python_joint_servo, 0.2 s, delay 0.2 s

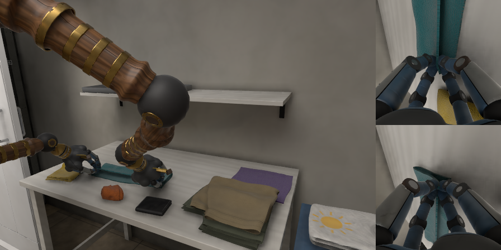R joints 62 57 -133 98 -10 -46 -45, 668 -235 36, 71 8 -70, -57 65 -50, 4, tips 0 -13 180, 10 2 181, -1 11 183, -11 -4 181. L joints 34 -14 -38 100 -3 -42 47, 643 121 37, 71 -10 -69, -51 -76 -42, 2, tips 0 10 180, 12 -4 180, 1 -12 180, -11 2 182. Torso joints 543. Base. Camera -153 -836 545, 85 46 -25, 47 -88 -3
right.servo_j([1.084, 0.997, -2.317, 1.712, -0.168, -0.802, -0.791])
right.gripper.move(0.004)
right.move_thumb(0.000, -0.013, 0.180)
right.move_index(0.010, 0.002, 0.181)
right.move_middle(-0.001, 0.011, 0.183)
right.move_ring(-0.011, -0.004, 0.181)
left.servo_j([0.599, -0.253, -0.655, 1.737, -0.058, -0.733, 0.824])
left.gripper.move(0.002)
left.move_thumb(0.000, 0.010, 0.180)
left.move_index(0.012, -0.004, 0.180)
left.move_middle(0.001, -0.012, 0.180)
left.move_ring(-0.011, 0.002, 0.182)
torso.move(0.543)
base.move(0.000, 0.000, 0.000)

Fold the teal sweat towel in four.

right.servo_j([1.092, 0.997, -2.322, 1.718, -0.174, -0.806, -0.789])
right.gripper.move(0.000)
right.move_thumb(0.000, 0.004, 0.170)
right.move_index(-0.018, 0.000, 0.163)
right.move_middle(0.000, -0.020, 0.164)
right.move_ring(0.018, 0.000, 0.162)
left.servo_j([0.595, -0.266, -0.646, 1.748, -0.055, -0.732, 0.812])
left.gripper.move(0.000)
left.move_thumb(0.000, -0.009, 0.169)
left.move_index(-0.014, 0.000, 0.163)
left.move_middle(0.000, 0.015, 0.163)
left.move_ring(0.018, 0.000, 0.163)
